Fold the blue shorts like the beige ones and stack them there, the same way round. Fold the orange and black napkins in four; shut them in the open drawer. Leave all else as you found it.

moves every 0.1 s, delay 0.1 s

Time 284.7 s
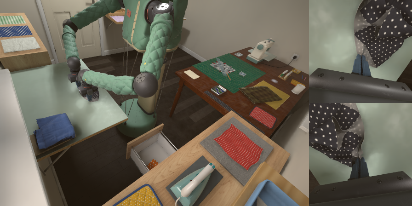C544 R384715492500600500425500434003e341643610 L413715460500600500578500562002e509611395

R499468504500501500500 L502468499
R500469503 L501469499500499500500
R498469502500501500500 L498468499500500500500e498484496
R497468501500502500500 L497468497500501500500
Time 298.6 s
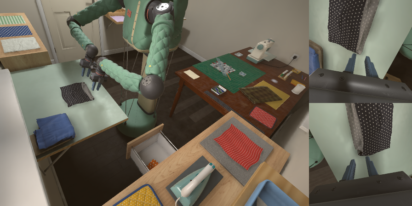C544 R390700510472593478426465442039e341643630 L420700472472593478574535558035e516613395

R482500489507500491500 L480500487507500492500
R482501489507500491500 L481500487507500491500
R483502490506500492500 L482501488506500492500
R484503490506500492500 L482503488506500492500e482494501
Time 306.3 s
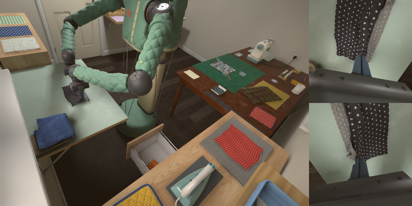C544 R373707499500600499418499442002e339640621 L400706458499600500579501561002e503610396

R494477495498498502500 L496477497498500502500e496489498
R493477494498498502500 L494477496498500502500e495489498
R493479494498498503500 L494479496499500502500e496490498
R492480494 L494479496498500502500
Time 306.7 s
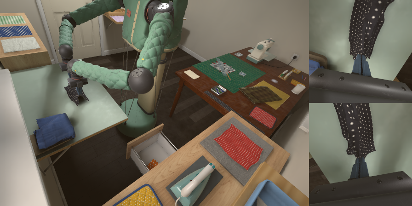C544 R370697497497600497420496440002e337636620 L399697456496600497579505561002e503605394

R491481493498499503500 L493480495498500502500
R489482492498499503500 L492482494498500503500
R488484491497499504500 L490484492497500504500
R486484490497500504500 L488485491496500505500
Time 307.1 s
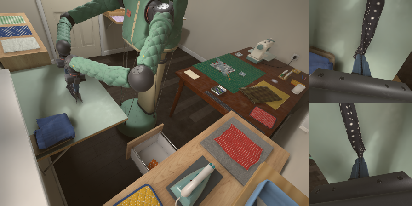C544 R366690493493600494422491439002e335633618 L395690454493600495579509561002e503601393

R485486489496500505500 L486487490496500505500
R484488488496500505500 L485488490497500504500
R486490490497500504500 L487490491497500503500
R490493493498500502500 L491493493498500503500
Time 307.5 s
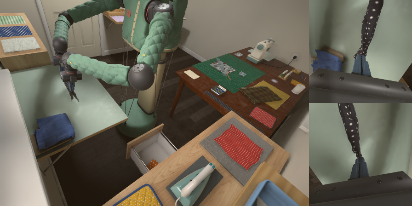C544 R359684488487598489422483439002e333630616 L390684449487599490578517560002e503599393

R495496497 L495495497
R499497500499500501500 L499497500499500501500
R500498501
hold
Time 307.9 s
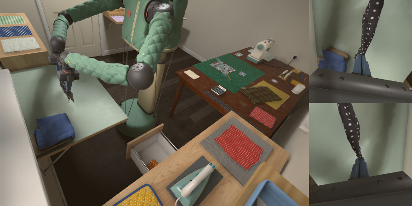C544 R357683486485598487423480440002e333629615 L387683447484598488577520560002e502599393

hold
R502503502499500501500e500500497 L502503502499500501500
R504507503499500502500 L503507503498500502500
R506510505498500504500 L505510505497500503500
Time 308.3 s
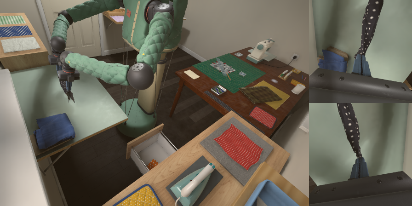C544 R357683486484598487423479440002e333629615 L387683447484598487577521560002e502599393

R507512505497500505500 L506512506497500504500
R508513506497500505500 L508513507497500505500e501508502
R509512507497500504500 L509512507496500505500
R509511507496500505500 L509510507496500505500
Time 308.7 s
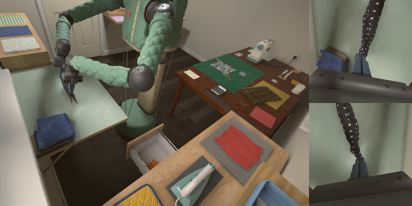C544 R359689488478596483424472441002e334631617 L389689449479596483576527559002e504602393

R510510508496500505500 L510510508496500505500
R510509509496500505500 L510509509496500505500
R511508509496500505500 L511508509496500505500
R511508509496500505500 L511507509496500505500
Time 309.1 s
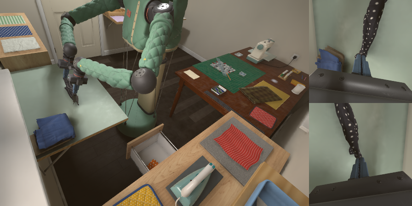C544 R363693491472593478426464442002e336635621 L393693452472593478574536557002e507606394

R512508509496500505500 L512508510496500505500
R512508510496500505500 L511508509496500505500
R511508509496500505500 L512508509496500505500
R511508509496500505500 L512508509496500505500
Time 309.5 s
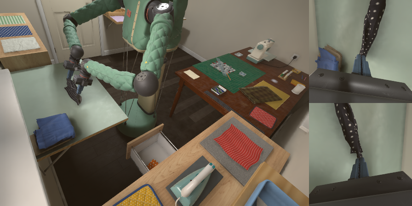C544 R367697494465590473429456445002e338638625 L398697455465590473571544555002e510610394

R511508509496500505500 L511508509496500505500
R510509509496500505500 L511509509496500505500
R510509509497500505500 L510509508496500505500
R511509509497500505500 L511509509496500505500
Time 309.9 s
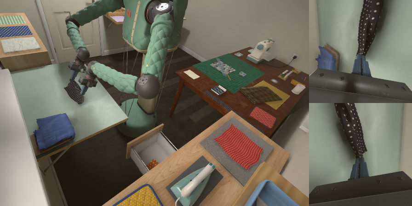C544 R372701498459585468433448448002e340642628 L402701459459585468567552552002e513615396

R511508508496500505500 L510508509497500505500e502509503
R511509509496500505500 L511509509497500505500
R511509509496500505500 L511509508496500505500
R510509509496500505500e504506503 L511509508496500505500
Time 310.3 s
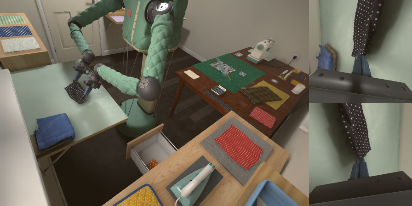C544 R376705501453580464437441450002e343646631 L406705462453581464563559550002e515620397

R511508509497500504500e504506503 L511508509496500505500
R511508509497500504500e506507504 L511508509497500504500
R511508509497500504500 L511508510497500504500
R511508509497500504500 L511508509497500504500
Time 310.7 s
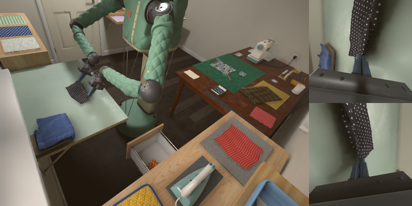C544 R380709504448576460440434453002e346649633 L411709466448575460559566546002e517625399

R511508509497500504500 L512508509497500504500
R510506507497500504500 L509506508497500503500
R507504506498500503500 L507503506498500502500
R504502504 L504501504
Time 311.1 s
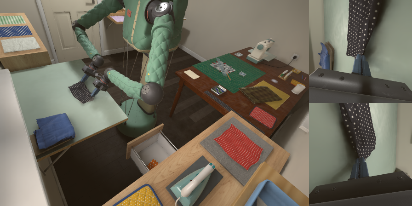C544 R385713508444571457444429456002e349653636 L415713469444571457556571543002e519630401

hold
hold
hold
R500498500500500500517 L500499501500500501517
hold
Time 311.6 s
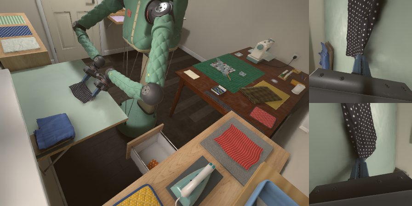C544 R386713509443570456445428457002e349653636 L416713470444570456555571543002e519631402

R501499501
hold
hold
hold
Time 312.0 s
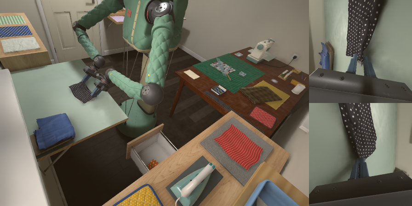C544 R386713509443570456445428457002e349653636 L416713470443570456555572543019e520631402

hold
hold
hold
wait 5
R504497504 L505497503
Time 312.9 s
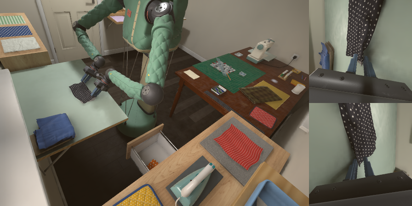C544 R386713509443570456445428457019e349653636 L416713470443570456555572543019e520631402

R508495507 L509495506e499498499
R511492508 L511493509499500499500
R511489508500500499500 L510490509500500499500
R509487508502500496500 L509487507502500496500
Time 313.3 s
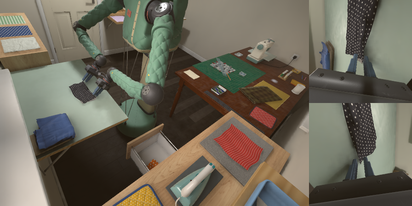C544 R389711511443570456445429457019e350654637 L419712472444570456555571543019e520631401

R508485506504500494500e492491498 L507484505505500494500
R506482504506500492500 L505482504506500492500
R504481503506500492500 L504482504506500492500
R502481503506500492500 L502481503506500492500
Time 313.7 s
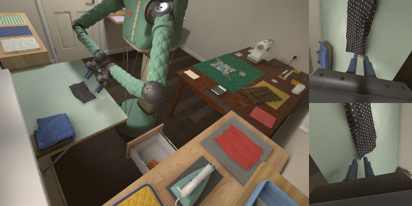C544 R392705513450578461439437452019e348651637 L422705474450578461561563547019e521627400

R502482502507500491500 L502481502506500491500
R500482500507500491500 L500483501507500491500
R498484499507500491500 L498484499507500491500e492480493
R496485498507500490500 L497485498508500490500
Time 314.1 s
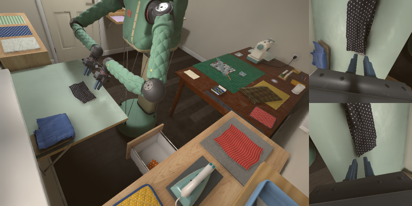C544 R392698513461586469432450447019e345647635 L422698474460587469568550553019e520621397

R494485497508500490500 L495484496508500489500
R493485496508500490500 L493485495507499490500
R492485494507500490500 L492485495507500490500
R493488494506500492500 L493488496506500492500
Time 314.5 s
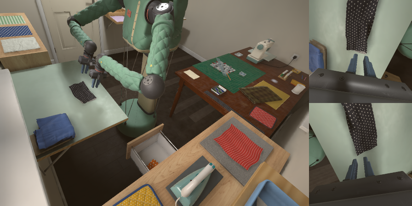C544 R389692511474594479426467442019e341643632 L420692472474594479574534558019e517613394

R495491496505500494500 L494491497505500494500
L498495499
hold
hold
